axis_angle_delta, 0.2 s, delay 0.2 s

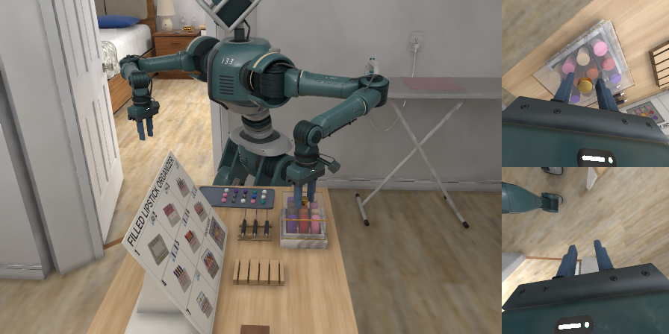R 365 -142 149, 0 0 -100, 91 40 1, 33. L 168 519 110, 0 0 -100, 100 10 0, 41. Base. Camera 895 1282 736, -52 -73 -44, -81 58 -1

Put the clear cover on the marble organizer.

right position: 0.0 0.0 0.0
left position: 0.0 0.0 0.7; rotation: -0.94 -0.29 0.20 0.1; gripper: 4.2
base: 0.0 0.0 0.0
